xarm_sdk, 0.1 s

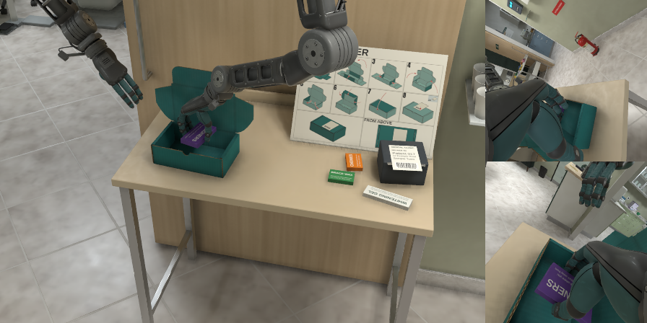R 50 30 891, 1 0 -100, 6 100 0, 53, tips 15 13 124, 21 81 125, 4 81 125, -13 80 121. L 26 237 983, 33 -22 -92, 54 84 -1, 73, tips 15 -3 124, 21 -91 126, 4 -90 125, -13 -92 121. Base. Camera -1166 -656 1807, 74 33 -59, 40 -92 -1
right.set_servo_cartesian([49.9, 29.8, 890.9, -179.7, 0.4, 176.3])
right.set_gripper_position(470)
right.move_thumb(15.1, 12.5, 124.4)
right.move_index(21.0, 80.6, 125.4)
right.move_middle(4.2, 80.6, 125.2)
right.move_ring(-12.5, 79.8, 121.5)
left.set_servo_cartesian([25.8, 237.1, 983.0, -179.7, 23.5, 147.1])
left.set_gripper_position(645)
left.move_thumb(15.0, -2.8, 124.3)
left.move_index(21.4, -90.9, 125.7)
left.move_middle(3.8, -90.5, 125.3)
left.move_ring(-12.9, -91.5, 121.4)
base.move(0.0, 0.0, 0.0)

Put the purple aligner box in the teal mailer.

right.set_servo_cartesian([49.7, 29.6, 888.5, -179.9, 0.4, 176.2])
right.set_gripper_position(339)
right.move_thumb(15.1, 24.4, 123.4)
right.move_index(20.9, 73.7, 124.4)
right.move_middle(4.2, 77.5, 124.8)
right.move_ring(-12.0, 77.7, 120.9)
left.set_servo_cartesian([25.8, 237.0, 983.0, -179.7, 23.5, 147.1])
left.set_gripper_position(646)
left.move_thumb(15.1, -2.8, 124.3)
left.move_index(21.3, -91.1, 125.7)
left.move_middle(3.8, -90.7, 125.3)
left.move_ring(-12.9, -91.7, 121.4)
base.move(0.0, 0.1, 0.0)
